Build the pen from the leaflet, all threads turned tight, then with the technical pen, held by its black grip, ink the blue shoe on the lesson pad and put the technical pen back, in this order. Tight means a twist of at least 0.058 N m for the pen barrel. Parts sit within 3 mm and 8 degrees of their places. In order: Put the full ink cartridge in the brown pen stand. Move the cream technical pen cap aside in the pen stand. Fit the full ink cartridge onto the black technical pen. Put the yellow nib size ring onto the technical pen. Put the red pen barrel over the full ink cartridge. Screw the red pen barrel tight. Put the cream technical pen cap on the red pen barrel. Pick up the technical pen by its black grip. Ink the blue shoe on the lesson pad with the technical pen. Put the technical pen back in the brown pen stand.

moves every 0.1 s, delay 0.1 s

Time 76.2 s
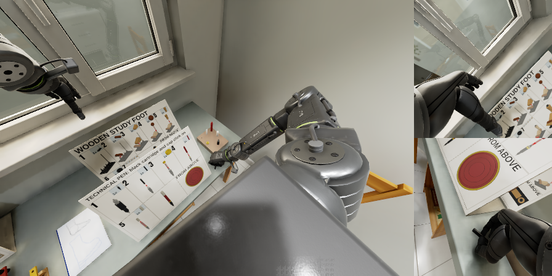C555 R512678329500600501402500521000t514530590i516546591m505536558r492534552l483533547e577573331 L409566324500600500560500420081t513510603i518411604m503410605r489410602l476412586e394514235 E464555

Rt501504499r500500498l500500498
Rm500500498r499500498
hold
R500498498i500496498m500501498r500501498l500501499
R500495498
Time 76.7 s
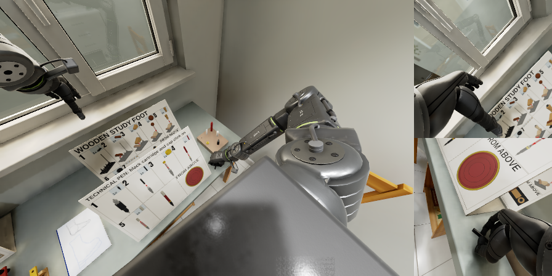C555 R512677329500600501402500521000t515531590i516546591m505537555r492534550l482533545e577573331 L409566324500600500560500420081t513510603i518411604m503410605r489410602l476412586e394514235 E464555

R500493499
R500492499
R499492499
R499493499r499501499l500501499
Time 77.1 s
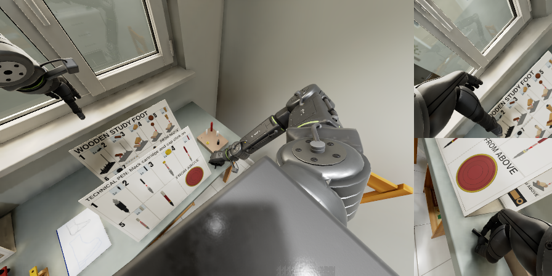C555 R512675328500600501402499521000t515530590i516546591m505537554r492535549l482534545e577571332 L409566324500600500560500420081t513510603i518411604m503410605r489410602l476412586e394514235 E464555

hold
hold
R500499499
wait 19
R499490501505502499500e503495500
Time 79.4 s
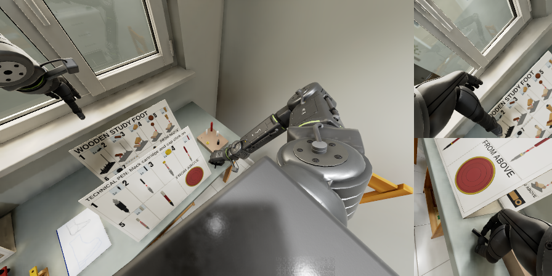C555 R512674329500600501402500521000t515530590i516546591m505537554r491535548l482535544e578570332 L409566324500600500560500420081t513510603i518411604m503410605r489410602l476412586e394514235 E464555

R498480504510504497500e505491500
R497471506515505496500e508489498
R497469507517505494500e509491497
R498472508519505494500e507497496
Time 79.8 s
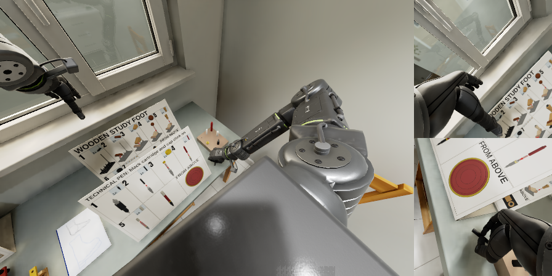C555 R511666331504599515403500526000t515530590i516546591m505537554r491535548l482535544e580567331 L409566324500600500560500420081t513510603i518411604m503410605r489410602l476412586e394514235 E464555

R499477508520505493500e503503497
R500482508521504493500
R500485508521503492500
R500486509521503492500
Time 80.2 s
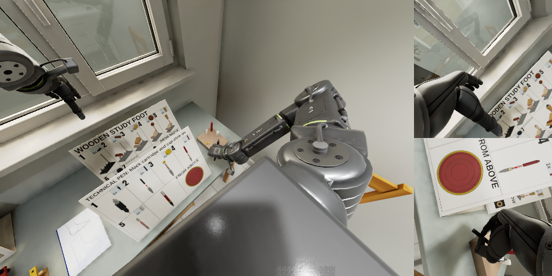C555 R511659335513592538405501531000t515530590i516546591m505537554r491535548l482535544e581568330 L409566324500600500560500420081t513510603i518411604m503410605r489410602l476412586e394514235 E464555

R500487509521503492500
R501487510522503492500
R500487509522503492500e488516502
R500488509522503492500e491520498
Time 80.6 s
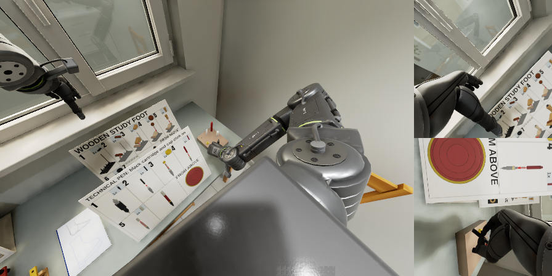C555 R512654340523578559406501534000t515530590i516546591m505537554r491535548l482535544e577572332 L409566324500600500560500420081t513510603i518411604m503410605r489410602l476412586e394514235 E464555

R499488508521503492500e499528489
R499489508520503493500e512537474
R500490508518502493500e521543461
R503491510519503493500e523543455
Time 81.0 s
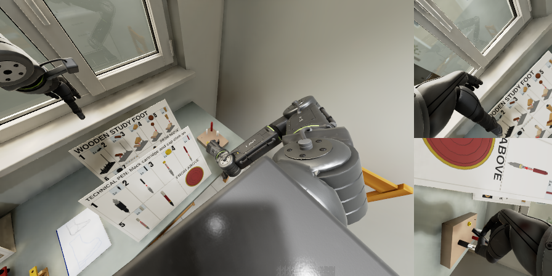C555 R511650343531560574407501538000t515530590i516546591m505537554r491535548l482535544e580583325 L409566324500600500560500420081t513510603i518411604m503410605r489410602l476412586e394514235 E464555

R505491512520503492500e517540456
R505493514522503492500e509535462
R505496517522502491500e502529470
R505498520522502491500e497523478
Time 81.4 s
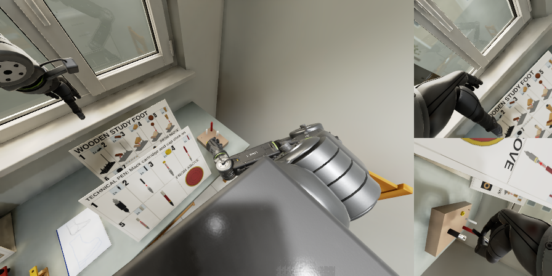C555 R513647349539537584409500542000t515530590i516545591m505537554r491535548l482535544e584595312 L409566324500600500560500420081t513510603i518411604m503410605r489410602l476412586e394514235 E464555

R506500521522502491500e494520482
R506502521521502491500e492519485
R506503520521502491500e490519485
R505504517517501492500e490517487
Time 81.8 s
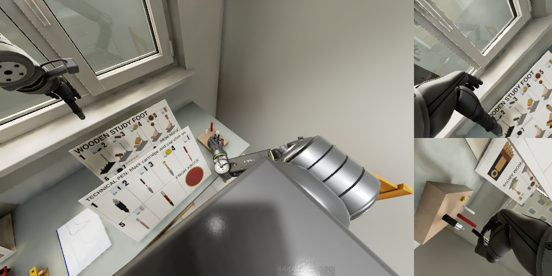C555 R515646356544511589410499544000t515530590i516545591m505537554r491535548l482535544e581602306 L409566324500600500560500420081t513510603i518411604m503410605r489410602l476412586e394514235 E464555

R503506510511500495500e493513488
R501507504e495509491
hold
hold
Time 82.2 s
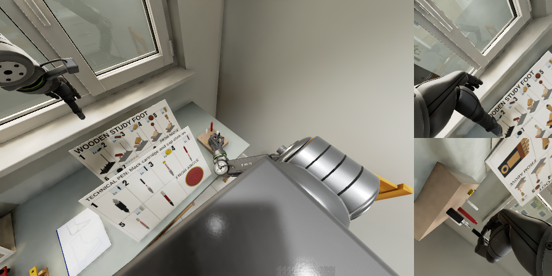C555 R516648359544500590410499544000t515530590i516546591m505537554r491535548l482535544e580606302 L409566324500600500560500420081t513510603i518411604m503410605r489410602l476412586e394514235 E464555

R500500499500500500500
hold
hold
hold
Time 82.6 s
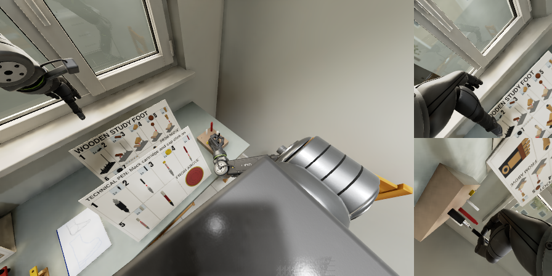C555 R516648359544500590410499544000t515530590i516546591m505537554r491535548l482535544e580606302 L409566324500600500560500420081t513510603i518411604m503410605r489410602l476412586e394514235 E464555

hold
hold
hold
R500500499498500499500
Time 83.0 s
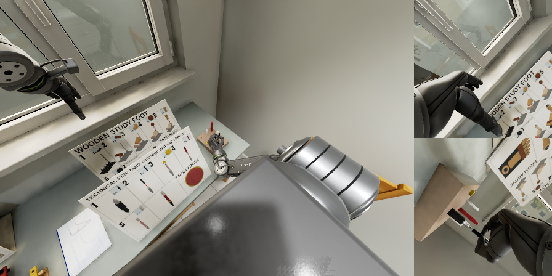C555 R516648359544500590410499544000t515530590i516546591m505537554r491535548l482535544e580606302 L409566324500600500560500420081t513510603i518411604m503410605r489410602l476412586e394514235 E464555

R500500498497500499500e502501496
R500501498497500499500e502503493
R500501498498500500500e501504492
hold
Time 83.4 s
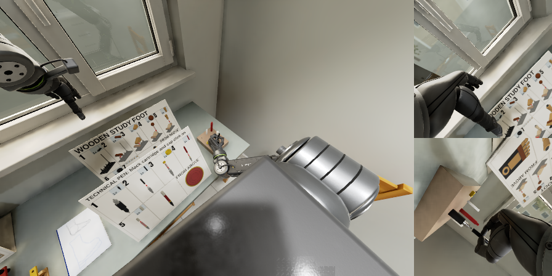C555 R516649359544503590410501544000t515530590i516546591m505537554r491535548l482535544e580606300 L409566324500600500560500420081t513510603i518411604m503410605r489410602l476412586e394514235 E464555

hold
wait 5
R500500498
Re500503494
R501501498i501495497
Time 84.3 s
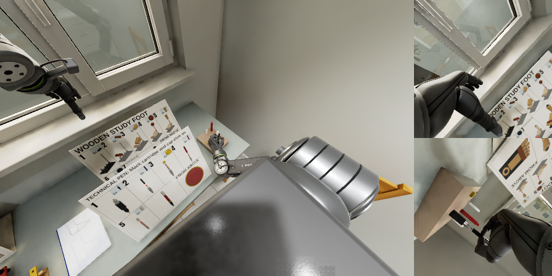C555 R516649359544503590410501544000t515530590i516546591m505537554r491535548l482535544e580607299 L409566324500600500560500420081t513510603i518411604m503410605r489410602l476412586e394514235 E464555

Re500505490
R500501499
R500502499e499506490
R500502499e498506491
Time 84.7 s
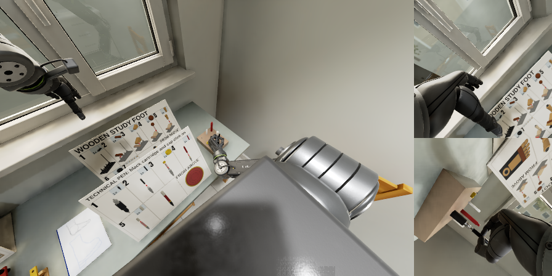C555 R516650359544503589410501544000t515530590i516546591m505537554r491535548l482535544e581608296 L409566324500600500560500420081t513510603i518411604m503410605r489410602l476412586e394514235 E464555

R500502499e499506490
R500503499e498505491
R500503499e498505492
R501504499e498505492
